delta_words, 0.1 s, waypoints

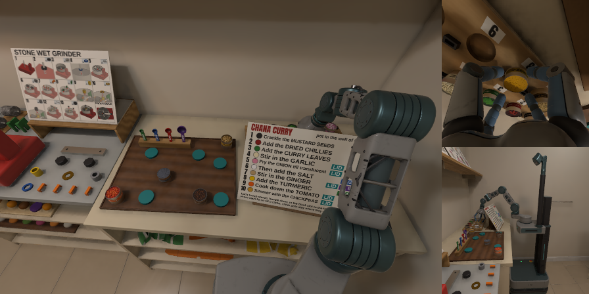R 345 645 609, -12 97 23, -99 -12 1, 67, tips 0 -44 157, 43 0 157, 0 43 157, -43 0 157. Base. Head 5 48. Camera 1565, 0 74 67, 100 0 0

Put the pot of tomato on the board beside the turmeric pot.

R left 33 up 41 away 11 tipaway 0 open 1t500500501i500500500m500501501r499500500 B500500500 E499500
